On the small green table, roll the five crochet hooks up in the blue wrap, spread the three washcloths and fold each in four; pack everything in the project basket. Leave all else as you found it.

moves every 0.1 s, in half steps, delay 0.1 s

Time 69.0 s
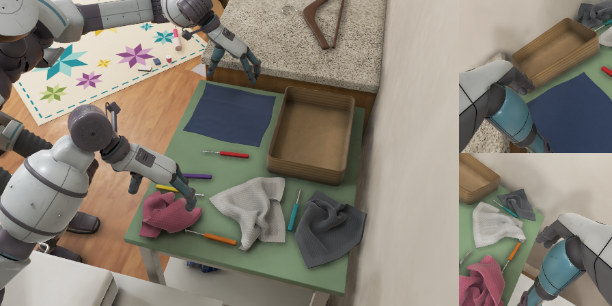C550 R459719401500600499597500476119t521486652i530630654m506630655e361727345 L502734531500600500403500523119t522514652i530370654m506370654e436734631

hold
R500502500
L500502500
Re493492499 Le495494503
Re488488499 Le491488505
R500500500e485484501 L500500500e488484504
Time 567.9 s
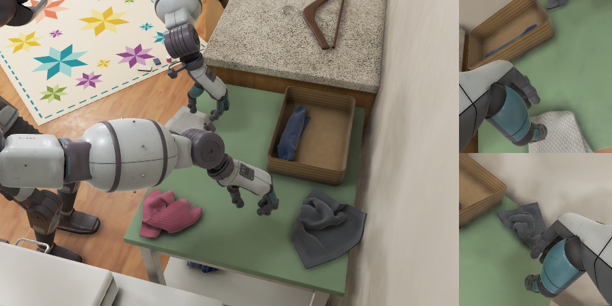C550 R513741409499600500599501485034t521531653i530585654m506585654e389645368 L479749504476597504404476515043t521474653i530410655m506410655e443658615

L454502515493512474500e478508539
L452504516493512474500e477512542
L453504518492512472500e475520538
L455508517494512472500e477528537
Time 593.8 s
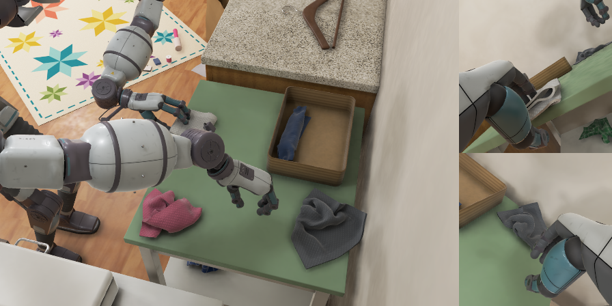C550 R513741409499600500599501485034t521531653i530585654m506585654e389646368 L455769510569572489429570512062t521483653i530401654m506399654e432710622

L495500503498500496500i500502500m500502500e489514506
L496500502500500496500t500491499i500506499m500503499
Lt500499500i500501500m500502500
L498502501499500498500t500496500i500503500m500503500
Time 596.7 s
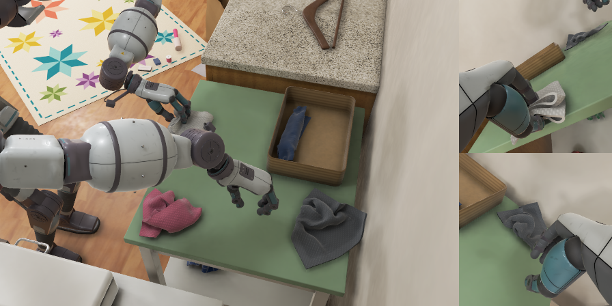C550 R513741409499600500599501485034t521531653i530585654m506585654e389646368 L458763510546588492413547515010t522458653i530426655m506428655e431700628

Lt502478492i499514495
hold
Li499513495
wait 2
Lt501479493
hold
Li500514495m501508497
hold
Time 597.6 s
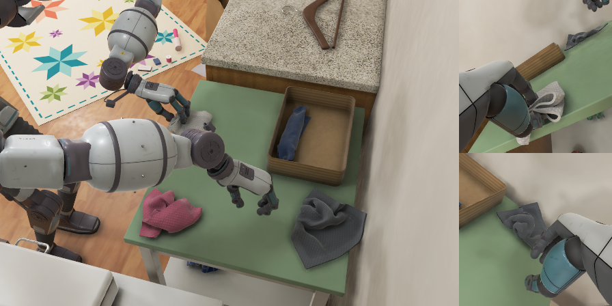C550 R513741409499600500599501485034t521531653i530585654m506585654e389646368 L458763510546588492413547515005t523455653i530428654m506430654e431700628

Lt501479492
hold
L502496499
L504490500
L508478498501500502500e505482502
L511468499e507474501
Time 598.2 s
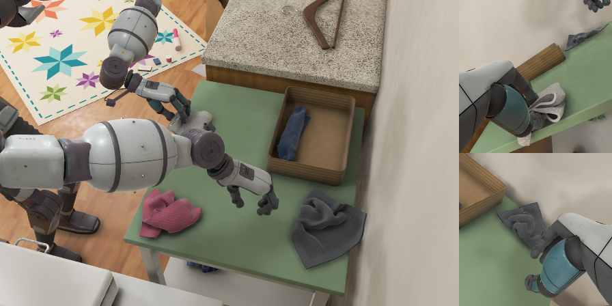C550 R513741409499600500599501485034t521531653i530585654m506585654e389646368 L458762510546588492413547515005t523455653i530428654m506430654e431700628

L514458497502500504500e508468502
L519456497500500504500e505470504
L525454496500500504500t501478492e504468507
L528456497501502506500e502464508
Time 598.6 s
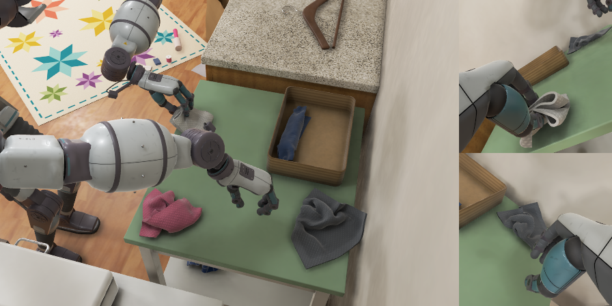C550 R513741409499600500599501485034t521531653i530585654m506585654e389646368 L462753509544590493412544515005t523455653i530428654m506431654e433694629

L533458494502502508500
L536462495503502510500
L538464495501504511500
L539462497500504509500
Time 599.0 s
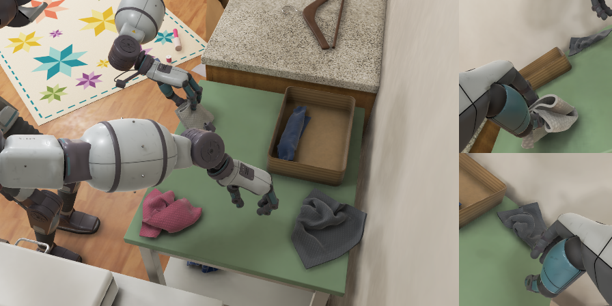C550 R513741409499600500599501485034t521531653i530585654m506585654e389646368 L468746508539592494410539516005t523455653i530429654m506431654e434687630

L538462498501502506500i499515495e501468506
L538464500501502506500e501464506
L539466502501504506500m500508497
L540466503
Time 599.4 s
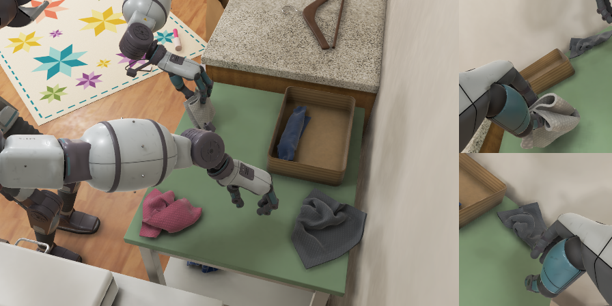C550 R513741409499600500599501485034t521531653i530585654m506585654e389646368 L477737508533594494408533519005t523455653i529429654m506431654e434680631

L539468504500502504500
L539466504501502506500t501476491i500515494m501508496
L540468503501502506500
L541470505500502504500e497478504
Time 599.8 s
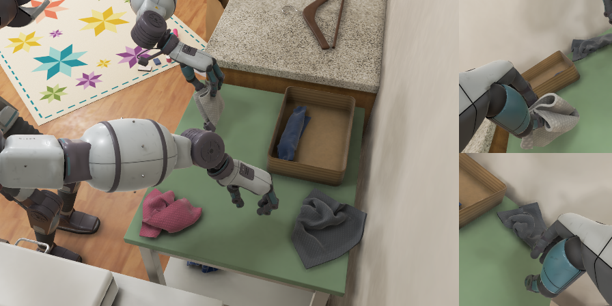C550 R513741409499600500599501485034t521531653i530585654m506585654e389646368 L485730509529596494407529521005t523456653i529430654m506432654e433675633

L543472504e498474505
L544474506501502502500e499482503
L546478505501502502500e502488499
L546478505e500492500
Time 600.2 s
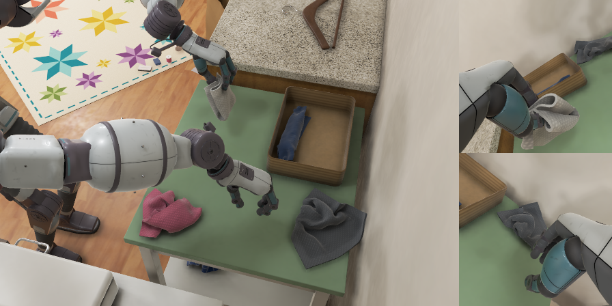C550 R513741409499600500599501485034t521531653i530585654m506585654e389646368 L494725510526596494406527523004t523456653i529430654m506432654e433670633

L547482507500502500500e500492500
L548480506e503488496
L547484507500502500500e502490499
L546480505
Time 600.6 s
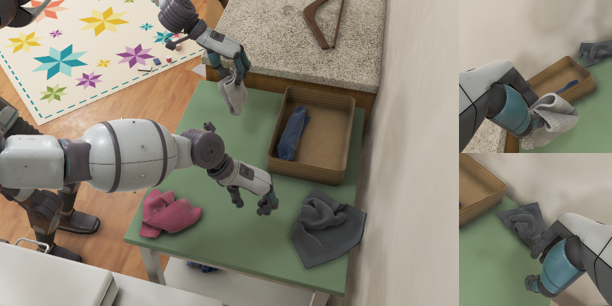C550 R513742409499600500599501485034t521531653i530585654m506585654e389646368 L504721511526596494407526524004t523456653i529430654m506432654e433668633

L548480504500502500500
L546484505
L543482504
L536484504500502500500
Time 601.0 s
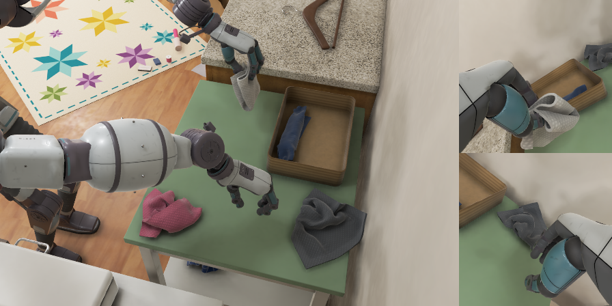C550 R513741409499600500599501485034t521531653i530585654m506585654e389646368 L513718512525597494407526525004t523456653i529430654m506432654e434667631

L524490503
L515494503e500492500
L507498501
L503498501
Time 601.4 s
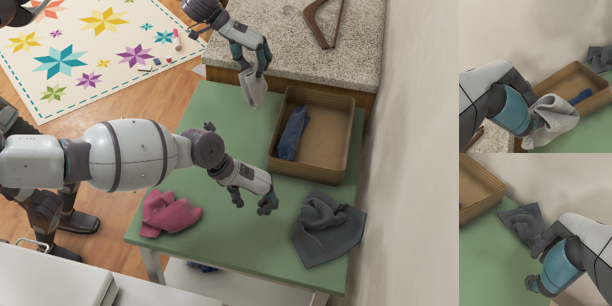C550 R513741409499600500599501485034t521531653i530585654m506585654e389646368 L519715513525597494407526526004t523456653i529430654m506432654e435666630

hold
hold
hold
hold
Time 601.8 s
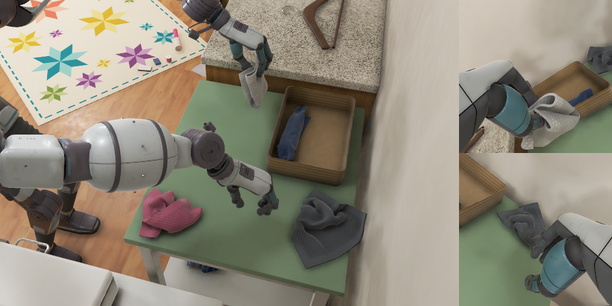C550 R513741409499600500599501485034t521531653i530585654m506585654e389646368 L519715513525597494407526526004t523456653i529430654m506432654e435665630

hold
hold
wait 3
L504500500
L511500499
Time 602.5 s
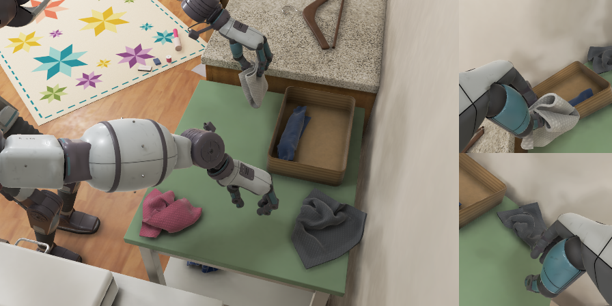C550 R513741409499600500599501485034t521531653i530585654m506585654e389646368 L519715513525597494407526526004t523456653i529430654m506432654e435665630

L520500499
L527502499
L534502500
L538500500
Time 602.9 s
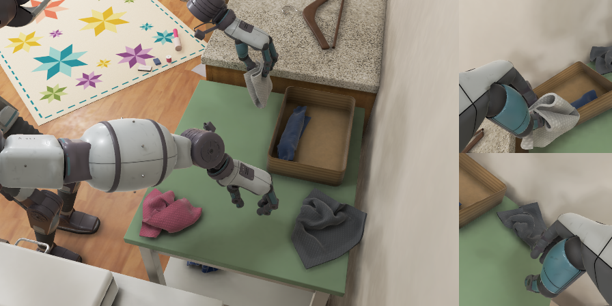C550 R513741409499600500599501485034t521531653i530585654m506585654e389645368 L524715513525597494407526526004t523456653i529430654m506432654e436666629

L543500500e511496483
L543500500e511494483
L540500499497500499500e511498483
L540502499
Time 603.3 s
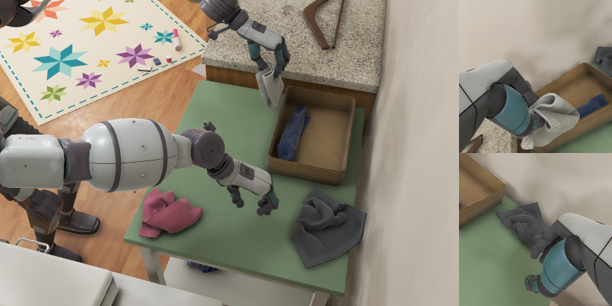C550 R513741409499600500599501485034t521531653i530585654m506585654e389645368 L533715513525597494407525526004t523456653i529430654m506432654e438665625

L541500501
L541500501
L540502499
L542502498
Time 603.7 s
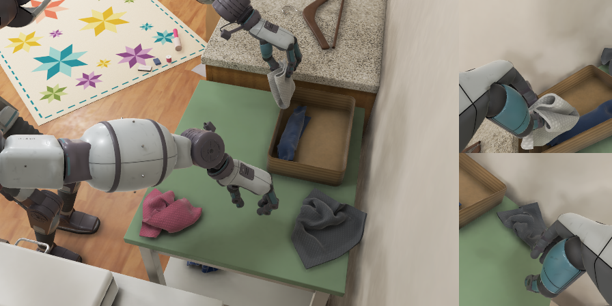C550 R513741409500600500599501485034t521531653i530585654m506585654e389646368 L541716513525597493407526526004t523456653i529430654m506432654e440666622

L543500500e513498477
L540500499e513496477
L540500499e511496478
L541502501
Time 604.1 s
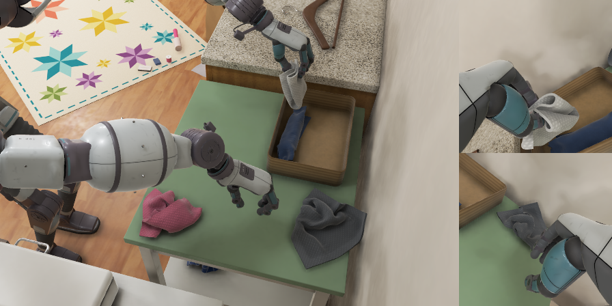C550 R513741409499600500599501485034t521531653i530585654m506585654e389646368 L550716513525597493407525526004t523456653i529430654m506432654e443666617

L541500501
L540506499
L541504496
L541506496
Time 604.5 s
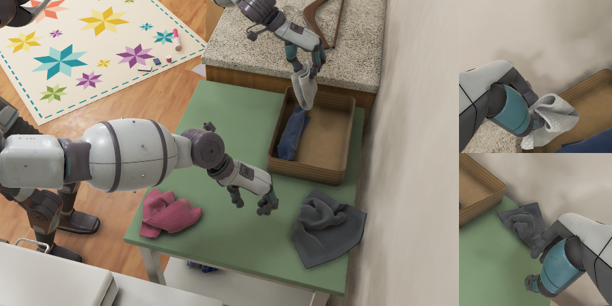C550 R513741409499600500599501485034t521531653i530585654m506585654e389646368 L559717512524597493407526526004t523456653i529430654m506432654e446666612

L539510497
L538512495499500498500e514502470
L538514495
L538512495
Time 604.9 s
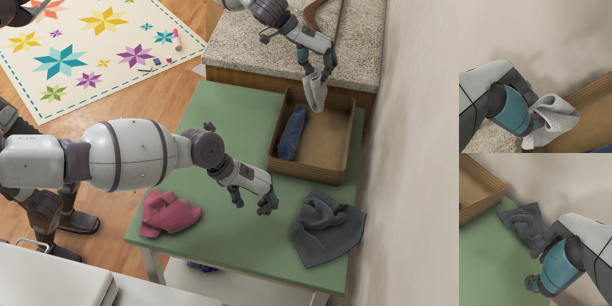C550 R513741409499600500599501485034t521531653i530585654m506585654e389646368 L568719512525597493407526525004t523456653i529430654m506432654e449667605

L538514495501500497500
L538512495
L537514494
L536516495499500498500
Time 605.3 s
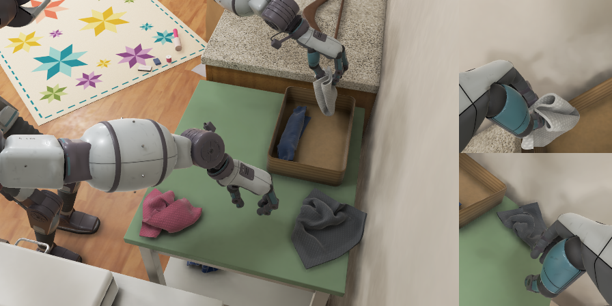C550 R513741409499600500599501485034t521531653i530585654m506585654e389646368 L576722511525596493407526526004t523456653i529430654m506432654e451669599

L532524497498500496500
L527530499e505514479
L519534497499500494500e505514484
L512536498499500494500
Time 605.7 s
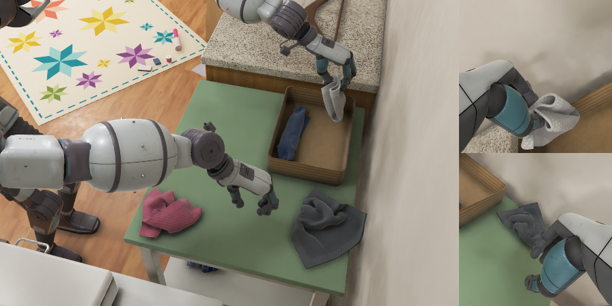C550 R513741409499600500599501485034t521531653i530585654m506585654e389646368 L582727510527596492407528526004t523456653i529430654m506432654e453673592

L506540499499500494500
L504544500499500494500
L504542498497500495500
L502542499497500495500
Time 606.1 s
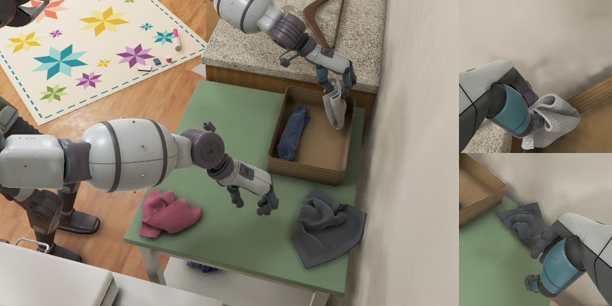C550 R513741409499600500599501485034t521531653i530585654m506585654e389646368 L584736510531595491409532525004t523456653i529430654m506432654e453677591

L495540503498500492500
L487540505497500490500e492526523
L480538506496500488500e490530528
L474536507497500486500e485538535
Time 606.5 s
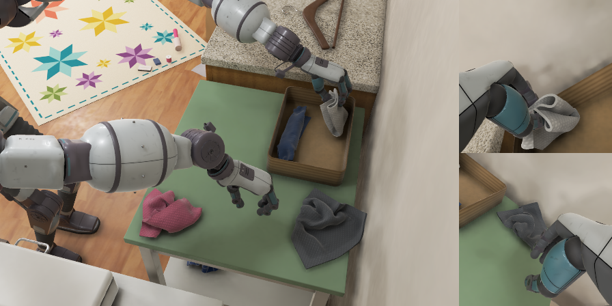C550 R513741409499600500599501485034t521531653i530585654m506585654e389646368 L583744510536593489411538525004t523455653i529429654m506432654e452683593

L471532509497500486500
L468528508496500488500
L472524508497500490500
L476520506497500490500
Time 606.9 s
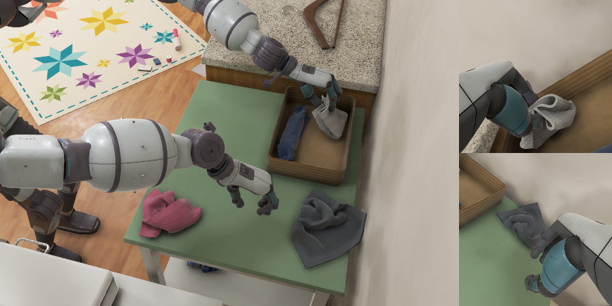C550 R513741409499600500599501485034t521531653i530585654m506585654e389646368 L577750511544589488414546523004t523455653i529429654m506432654e448692601

L482516505
L488512502498500496500
hold
hold
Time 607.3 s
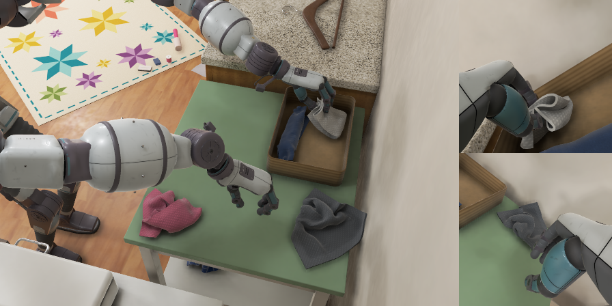C550 R513741409499600500599501485034t521531653i530585654m506585654e389646368 L574753512548587486416550523004t523455653i529429654m506432654e445697605

hold
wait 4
L499498498t501478493i500514495m500507497
L498498496t500486496i500509497m500504498
L500498496502500499500t499499499i501499499m499496499
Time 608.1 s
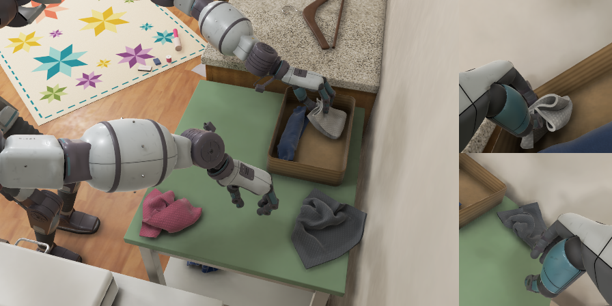C550 R513741409499600500599501485034t521531653i530585654m506585654e389646368 L574753512548587486416550523005t523455653i529429655m506431655e445698605

L502498499t498501500i501500500m500497500
L502496499t498505500i501497500m500494500
L501496502t498503500m500497500
L498494501t499506500i500495500m500494500
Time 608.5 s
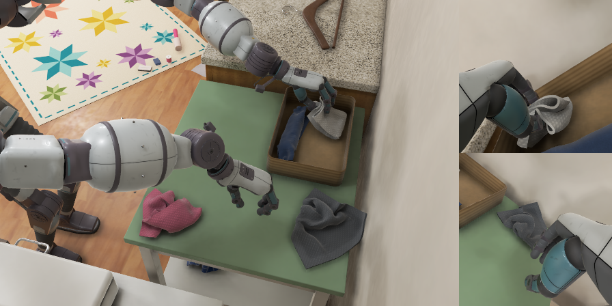C550 R513741409499600500599501485034t521531653i530585654m506585654e389646368 L574752511548587487417550523013t522459653i530425655m506425655e445697605

L496494502t499502500i500498500m500499500
L494492501t500504500i500497500m500497500
L491490500t500501500i500499500m500499500
L488486502t500503500i500496500m500496500
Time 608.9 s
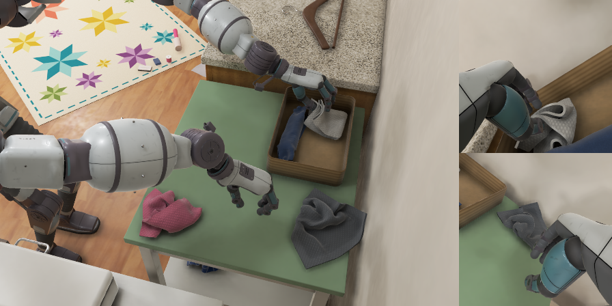C550 R513741409499600500599501485034t521531653i530585654m506585654e389646368 L573751512549586487417550523020t521463653i530422655m506422655e445697606

L483486502t501500500i500499500m500499500
L480482506t501503500i500496500m500496500e495484521
L478480505t500501500i500499500m500499500
L476474506t500504500i500496500m500496500
